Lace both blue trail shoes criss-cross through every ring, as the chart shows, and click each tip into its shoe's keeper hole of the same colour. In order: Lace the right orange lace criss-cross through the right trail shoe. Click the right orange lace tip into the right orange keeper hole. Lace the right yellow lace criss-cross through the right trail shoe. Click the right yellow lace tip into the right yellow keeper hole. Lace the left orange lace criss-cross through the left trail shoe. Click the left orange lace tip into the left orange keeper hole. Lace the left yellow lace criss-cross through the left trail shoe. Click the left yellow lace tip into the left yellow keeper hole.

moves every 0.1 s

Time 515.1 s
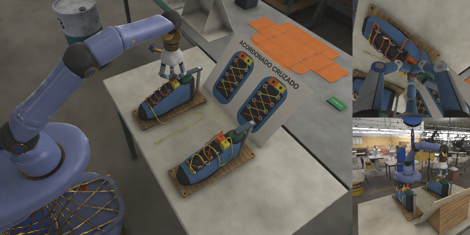C552 R501670439501600501582499557000t500491632i504503631m491505633e440605384

hold
hold
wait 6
R500499499t500514489i483490484m520488482
Rt500509492i489493489m515491487
Rt500501497i500499496m504497495
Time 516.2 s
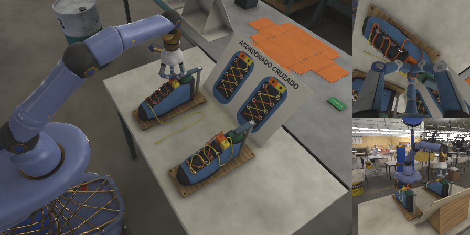C552 R501670439501600501582499557000t500491632i504503632m491505633e440605384

Rt500494500i508504500m496502499
R500499500t500493501i509505501m495503500
Rt500494501i509505502m494503500
Rt500498500i504503501m497501500
Ri501501501m499500500
R500499500
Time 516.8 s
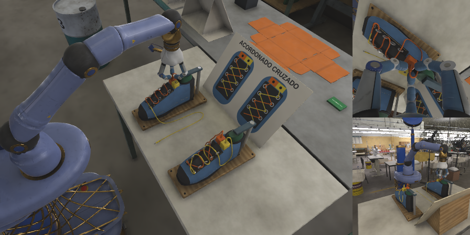C552 R501670439501600501582499557016t500484632i514508632m486508632e440605384

R500492500
R500485500
R499478500
R499475499500499500500
R498473492499493500500
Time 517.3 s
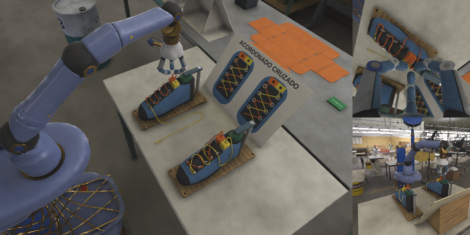C552 R501662439501600501582499557016t500484632i514508633m486508632e439605385

R496474483499486501500
R494482470500475501500
R491493460500465501500
R489498454499461501500
R488499453499460501500
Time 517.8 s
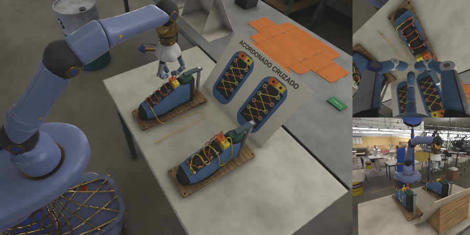C552 R497654423500600500546500589015t500484632i514508633m486508632e433595372

R488501454500459501500
R488505453500459501500e483485465
R489516455499461501500e486489468
R490529458499464501500
R492543468499472501500
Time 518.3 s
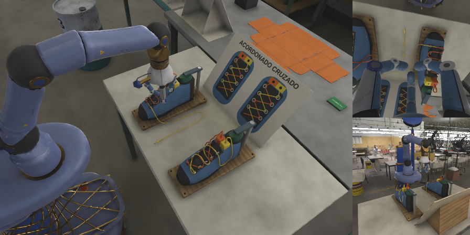C552 R491661400500600500477500597015t500484632i514508633m486508632e424587355

R494553479500481501500
R496558487500487501500
R497560489500491500500
R497559491500493500500
R497557492500493500500
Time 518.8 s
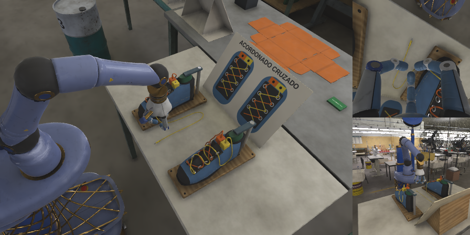C552 R489691392499600500454500589015t500484632i514508633m486508632e431591350

R498547493500494500500
R498534495500496499500
R499517497500498499500
hold
R500500500
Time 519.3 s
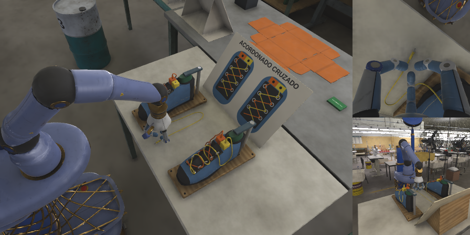C552 R489706389499600500448500586015t500484632i514508633m486508632e437596349

hold
R500501500
R499506498
R499512496500500499500
R499513497
R499512498
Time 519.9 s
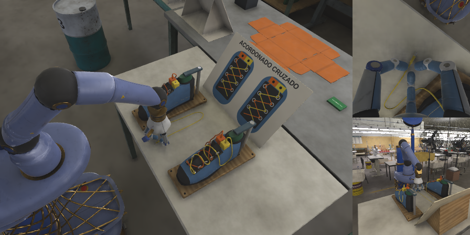C552 R488710388500600500448500586015t500484632i514508633m486508632e438597349

R499507499
hold
hold
R500500500
R500501500
R500503500
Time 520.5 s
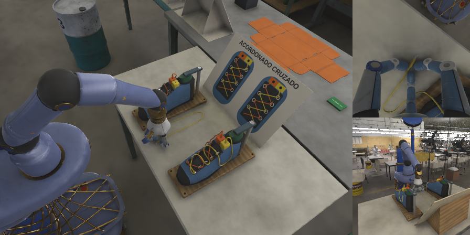C552 R488712388500600500448500586015t500484632i514508633m486508632e439598349

R500503500
R500503500
R500504500
R500500500
hold
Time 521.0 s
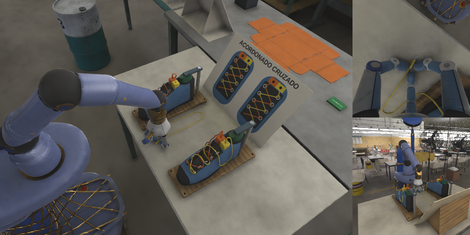C552 R488713388500600500448500586015t500484632i513508632m486507632e439598350

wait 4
R500500499
Rt500503500i498498500m502499500
Rt500505500i496497500m504498500
hold
Rt500504500i496498500m504498500
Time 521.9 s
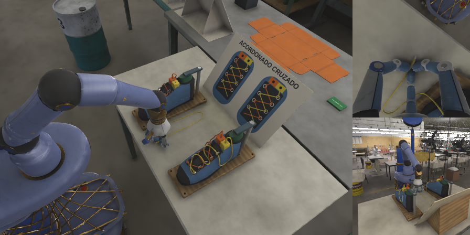C552 R488713388500600500448500586007t500489632i510506632m490506632e439598349

Rt500504500i496498500m504498500
Rt500499500i501500500m504498500
R500501500i501500500m505497500
hold
Rm504497500
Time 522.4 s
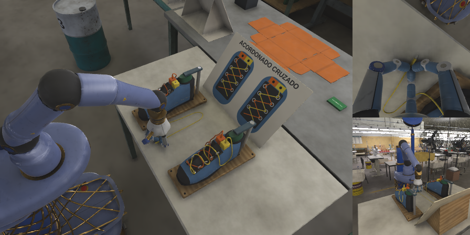C552 R488713388500600500448500586003t500488632i509505633m495503633e439598349

Rm504498500
Rm504498500
Rt500501500i498499499m501500499
Rt500503498i495498497m503498497
Rt500506497i492496495m506497495
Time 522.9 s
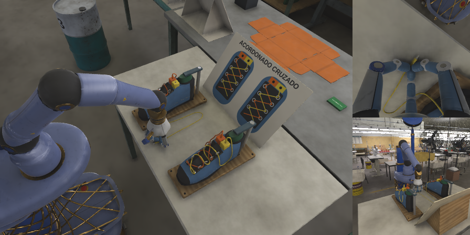C552 R488713388500600500448500586001t500489632i509505632m497502632e439598349

Ri492496495m507496495
Rt500505497
Rt500505497m507496494
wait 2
R499494500i493497496m506497495
R499487500t500504497i494497496
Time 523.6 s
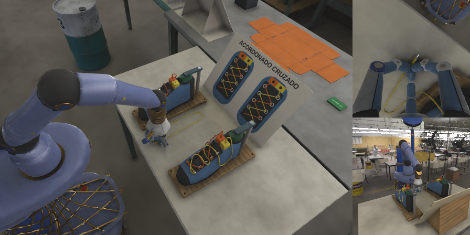C552 R488712388500600500448500586000t500489632i509505632m497502632e439598349

R500480500t500504498m505497496
R501479500i495497497
R500485500t500500501i496498500m503498500
hold
Ri495497500
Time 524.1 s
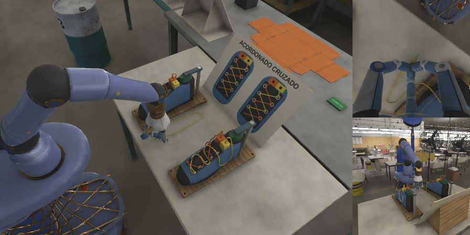C552 R488705388500600500448500586001t500488634i508504634m496501634e435594349

Rt500501499i494497499
Ri493497498
Ri492497498m504499498
Rt500504498i495498496m506499497
Ri494498495m507499496
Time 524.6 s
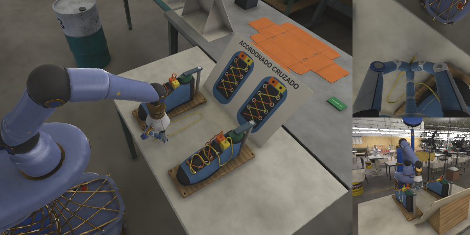C552 R488705388500600500448500586000t500488634i507503635m495501635e435595349

R499504499t500504497m507498495
R498509498i494497495
R497512498
R497513498
R496513498
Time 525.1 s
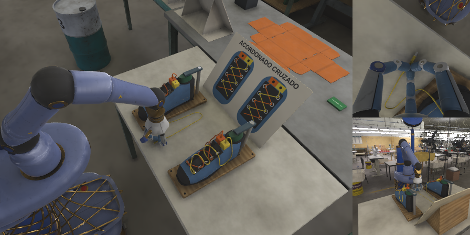C552 R487710387500600500448500586000t500489634i507503635m495501635e436596349

R496512497
R498508498
Rt500504498
hold
hold
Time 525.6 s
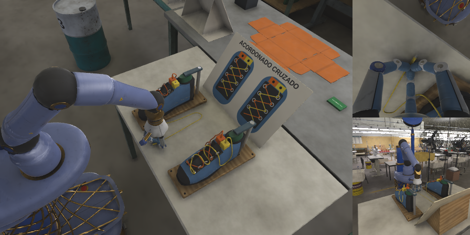C552 R486713386500600500449500586000t500489633i507503635m495501634e437597349

R500500500
hold
hold
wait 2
Rt500502498i497499497m503500497
Rt500500499i501502498m497503498
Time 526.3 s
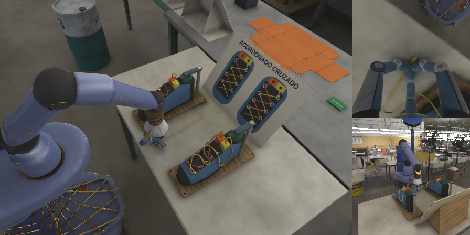C552 R486713386500600500448500586000t500489633i507504634m495501634e437597349

Rt500498499i504503498m493505498
Rm493505499
Rm496503500
hold
hold
R500498501t500498500i503501500m498502500
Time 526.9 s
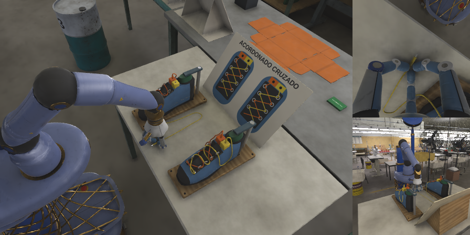C552 R486713386500600500448500586010t500487632i511506633m489506632e437597349

R501493503
R502489504i502501500
R502491502t500499500
hold
R500500500
hold
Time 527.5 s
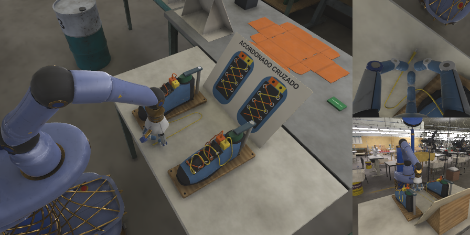C552 R486709388500600500448500586014t500485632i513507633m487508632e436596349

R499501499
R497502496
R495504494501501500500
R496506494
R498507496500501500500
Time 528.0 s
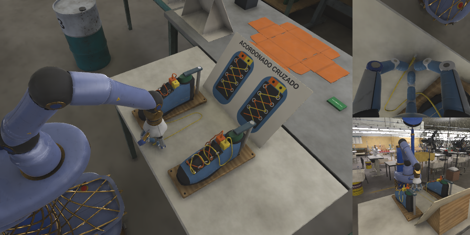C552 R485712385500600500449500586014t500485632i513507633m487508633e436595348

R499505498
hold
hold
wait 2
R500501501
R500503501
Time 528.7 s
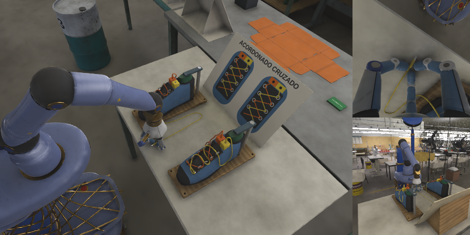C552 R485713385500600500450500586014t500485632i513507633m487508633e436596348

R500504500
R500503499
R500500500
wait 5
R500500499m499500501
Rt500502501i498499501m502499501
Rt500505500i496498500m504497500
hold
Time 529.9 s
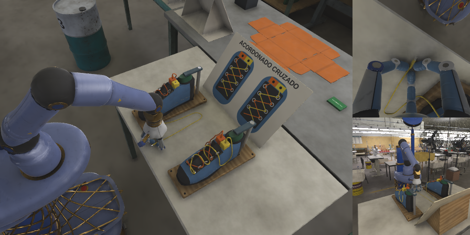C552 R485713385500600500450500586011t500487633i512507633m488507633e437596348

Rt500505500i495497500m504497500
Rt500504500m504498500
Rt500499500i501500500m504498500
Ri501500499m505497499
Rm505497499
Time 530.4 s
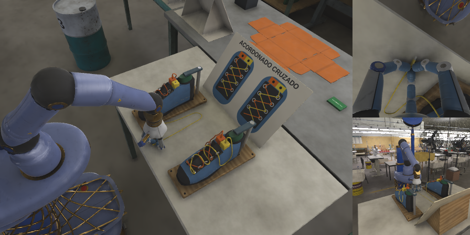C552 R485713385500600500450500586004t500489633i510506633m493504633e436596348

Rm505497500
Rm504497500
Rm505497500
Rt500503498i497498498m502499497
Rt500505497i494497496m505498495
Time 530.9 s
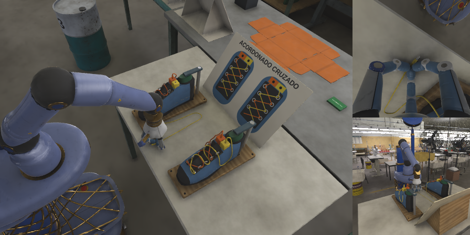C552 R485713385500600500450500586002t500488633i510505633m497501633e436596348

Rt500507496i492496495m506496494
hold
Rt500504498i495497497m504497496
hold
hold
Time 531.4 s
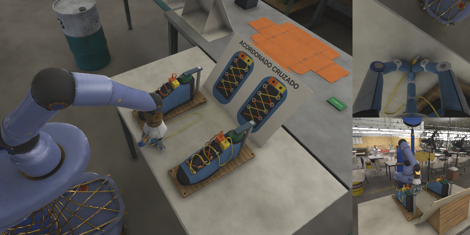C552 R485713385500600500450500586000t500489632i508505632m497502632e437596348

hold
R500494500i496498498m504497497
R500488500t500503498i497498498
R499481500t500502499i498498499m502498498
R500478500
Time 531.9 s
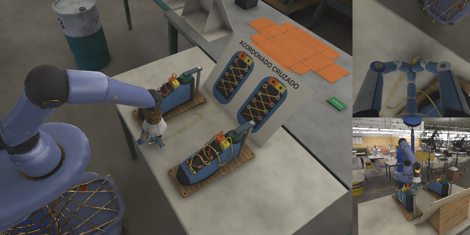C552 R485708385500600500450500586001t500489632i509505632m497503633e434594348

R500484500
hold
hold
hold
R499493502501508498500
R498484504502518495500
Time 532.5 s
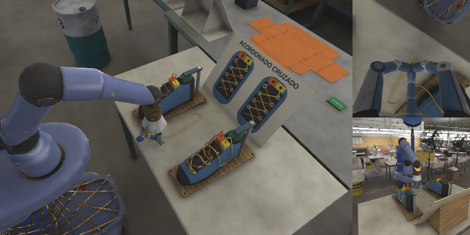C552 R485704385501600500453500588001t500489633i509505632m497503633e431592348

R497475507503527493500
R496469509504532491500
R496468511505535490500
R494469513507536490500m503498498
R493471517509535490500t500503498i497498498m503497497
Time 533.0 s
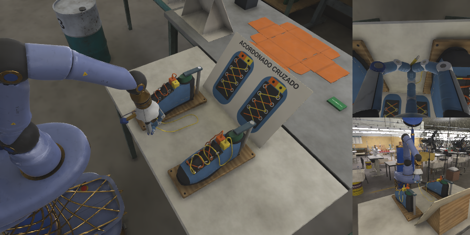C552 R483689390518598503508495600001t500489633i509505632m497502633e414581355

R492473521511535488500m504497497
R492475524513534487500i496498498
R491477526514532487500
R490478527516532487500
R490478528518531487500
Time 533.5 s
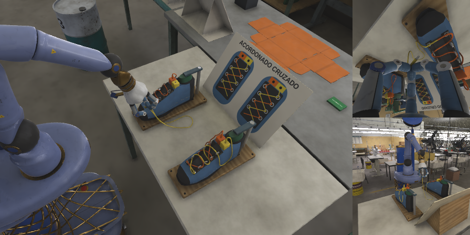C552 R479676403543590507558466574000t500489633i509505632m497502633e395575362

R490478528520530487500
R491479527522529488500
R492483525522527489500
R494491522520523490500
R498506514515516493500
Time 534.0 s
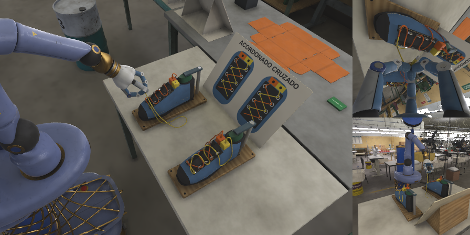C552 R475667416565575510572435522000t500489633i509505632m497502633e386574363

R502519507510509496500
R505529502505504498500
R506532499
R506531497i497498498m503498497
R505525497e528507504
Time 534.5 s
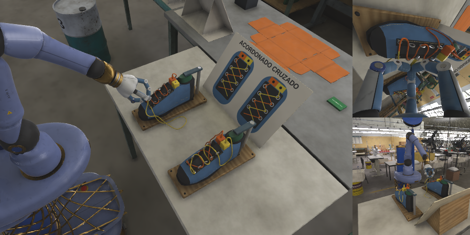C552 R477680418569572511571431510000t500489633i509505632m497502633e399577367

R502515498
Rt500502499m502498498
R500500500
hold
hold
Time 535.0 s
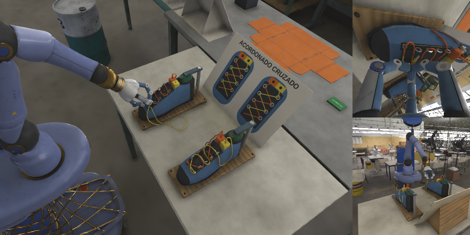C552 R478684417569572511571430510000t500489633i509505632m497502633e404578367

hold
hold
R500501501500501499500
R501503501499503499500
R501505502499503499500
R501505502499503499500
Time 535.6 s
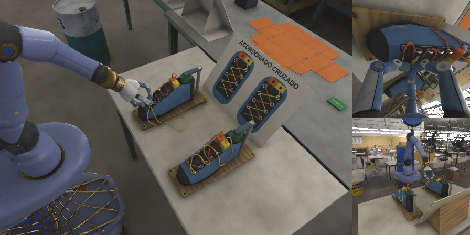C552 R479685418570571509571430508000t500489633i509505632m497502633e406579368

R501504501499502499500
R501503501
R501502501
R501501502
R500500503
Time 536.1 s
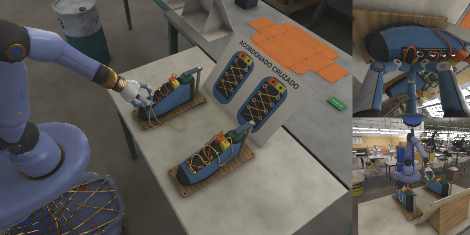C552 R479687418570571507570429508000t500489633i509505632m497502633e409580369

R499500504
R499500504
R500500504
R500499504
R499499504
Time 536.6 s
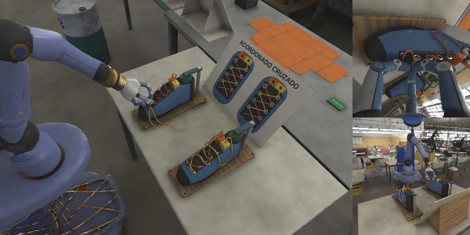C552 R479687421570571507570429508000t500489633i509505632m497502633e409580370

R499499504
R500498504
R500497504
R500498504
R499498504
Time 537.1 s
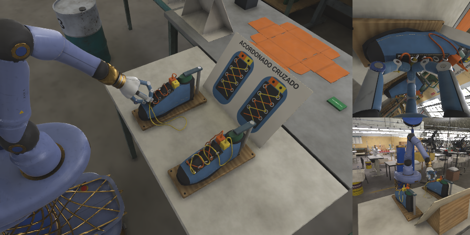C552 R479686423570571507570429508001t500489633i509505632m497502633e410580371

R499499503
R499499502
Rt500503498
Rt500502498i498499499m501499498
Rt500500499i501500500m497502500
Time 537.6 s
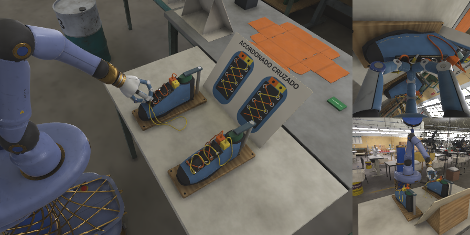C552 R478686424570571507570429508001t500489633i509505632m497502632e410580371

Rt500498499i502501500m493504500
Ri503502500m492505500
Rt500498500
hold
hold
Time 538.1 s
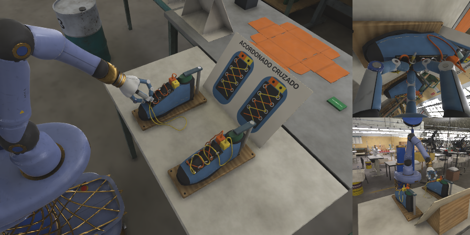C552 R478686424570571507570429508011t500486632i512507632m488507632e410580371

hold
hold
R498495499
R496489498500501500500
R493485499499505500500
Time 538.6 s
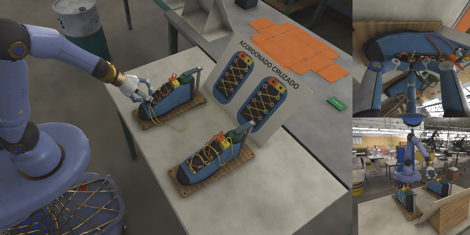C552 R477684423570571507570429507012t500486632i512507632m488507632e407579370

R493485502497510501500
R492490509493520500500
R492495515490530498500
R491499519487535495500
R491501520484536491500
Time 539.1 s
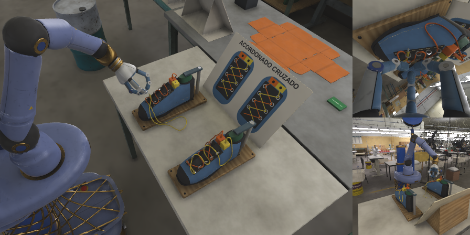C552 R473679427567568470568428489012t500486632i512507632m488507632e416586383

R492504519480533487500
R494507518478529484500
R495507514480522485500e502555560
R496506510485515487500e492542545
R498503505491507492500e491524526
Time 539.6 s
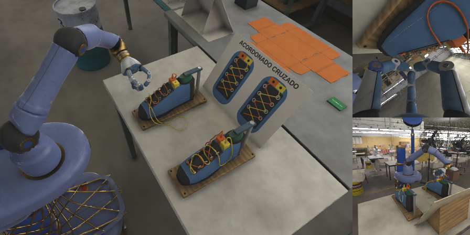C552 R470681433554537425544411488012t500486632i512507632m488507632e422612414

hold
hold
hold
R506506496e499501502
R512513491e499502502
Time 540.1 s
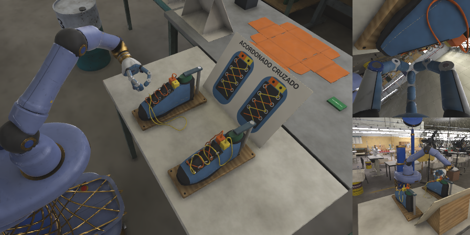C552 R471682433554533423541409490012t500486632i512507632m488507632e420615417

R514514489e501503501
R511511490
R508506491
R506503492
R503501495
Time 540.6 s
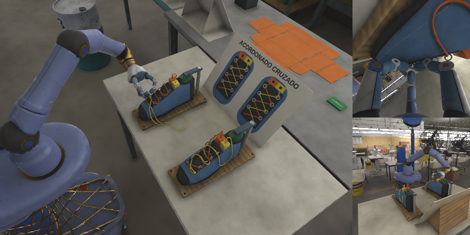C552 R476687428554533423541409491012t500486632i512507632m488507632e422615417

hold
R500500499
Rt500503500i498499500m502499500
Rt500505500i496498500m504498500
Ri496497500m504497500
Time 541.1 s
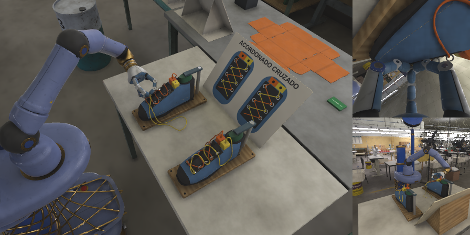C552 R476687428554533423541409490006t500490632i510506633m490506632e422615416

Rt500504500i496497500m504497500
Rt500499500i501500500m504497500
Rm504498500
Ri501500499m505498500
Rm505498500
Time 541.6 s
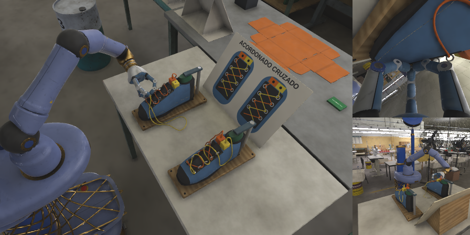C552 R476687428554533423541409490003t500489633i510506633m495503633e422615416

Rm501500500
Rt500503499i496498498m503498497
Rt500504497i494497496m505497495
Rt500504498i495497497
Ri495497497
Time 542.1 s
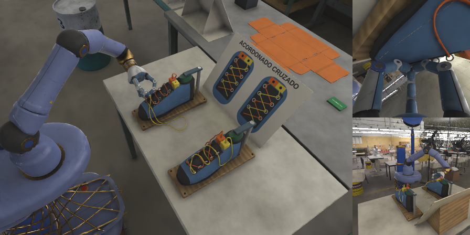C552 R476687428554533423541409490001t500490632i509506632m496502632e422615416

Rt500504498
hold
R500500501
R498499506
R495497511
